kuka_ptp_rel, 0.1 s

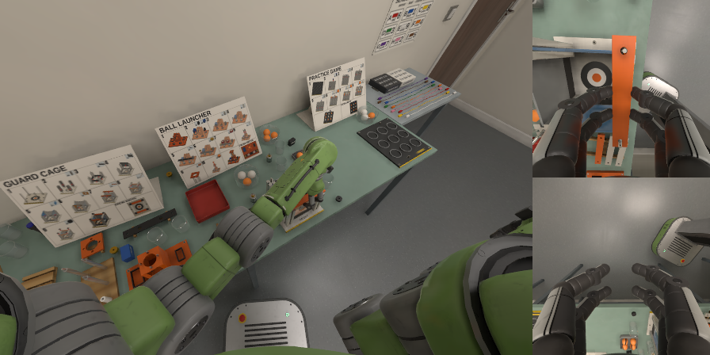R joints 70 -6 96 26 112 157 -77, 229 -614 298, 0 0 -100, -47 88 0, 29, tips 19 -23 146, 18 23 147, -18 23 147, -18 -23 147. L joints -43 26 45 25 40 -118 110, 485 -183 154, 0 -1 -100, -89 -46 1, 19, tips 18 18 146, 18 -17 146, -18 -18 146, -18 18 146. Torso joints 814. Base. Camera 106 -9 831, 58 -4 -81, -6 -100 0

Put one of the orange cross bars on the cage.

R: GRIP(29.6)
L: PTP_REL {A1 -0.10, A2 0.02, A3 -0.44, A4 0.05, A5 -0.31, A6 0.55, A7 -0.21}
L: GRIP(4.7)
